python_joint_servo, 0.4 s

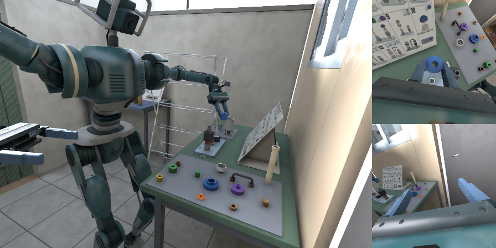R joints -1 126 -67 130 68 71 5, 320 -362 264, 82 57 -4, 57 -82 0, 110. L joints 100 111 -103 126 94 -49 -14, 376 407 205, 59 -29 -76, -43 -90 1, 37. Torso joints 401. Base. Camera 759 -516 458, -53 79 -31, 82 57 7
right.servo_j([-0.026, 2.200, -1.171, 2.262, 1.194, 1.248, 0.080])
right.gripper.move(0.110)
left.servo_j([1.741, 1.937, -1.803, 2.192, 1.647, -0.853, -0.245])
left.gripper.move(0.037)
torso.move(0.401)
base.move(0.000, 0.000, 0.000)

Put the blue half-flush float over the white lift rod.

right.servo_j([-0.029, 2.186, -1.169, 2.256, 1.193, 1.243, 0.074])
left.servo_j([1.818, 2.145, -1.727, 2.089, 1.863, -1.075, -0.594])
left.gripper.move(0.000)
torso.move(0.405)
